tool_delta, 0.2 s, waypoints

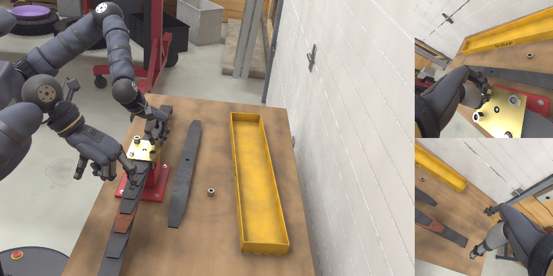R -171 571 715, 0 100 0, 100 0 -10, 96, tips 15 -12 123, 23 106 124, 6 106 125, -10 40 66, -21 39 60. L -102 746 1148, 0 100 -1, -77 0 -64, 10, tips 15 -33 123, 24 -60 125, 5 -57 124, -10 -43 56, -22 -41 51. Base. Camera 892, 5 53 85, 100 -8 0

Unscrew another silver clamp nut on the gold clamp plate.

R501502501500500500500t500500500i500500500m500500500r500499501l501500500 L503500500500500441490t505483494i497511496m500506497r500500500l501502502 B500500500
